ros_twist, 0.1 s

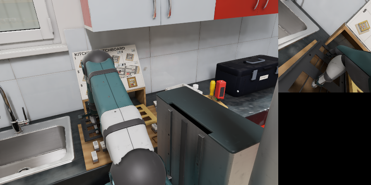R 60 -669 39, 0 0 -100, -2 -100 0, 90, tips 15 -6 125, 21 100 125, 4 100 126. Base. Camera 149 255 652, -34 -84 -42, -91 40 -6

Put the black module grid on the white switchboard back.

twist: {linear: {x: 0.000, y: 0.000, z: 0.040}, angular: {x: 0.00, y: 0.00, z: 0.00}}
gripper: {position: 0.076}
thumb: {thumb_x: 0.000, thumb_y: 0.000, thumb_z: 0.000}
index: {index_x: 0.000, index_y: 0.000, index_z: 0.000}
middle: {middle_x: 0.000, middle_y: 0.000, middle_z: 0.000}
cmd_vel: {linear: {x: 0.000, y: 0.000}, angular: {z: 0.00}}
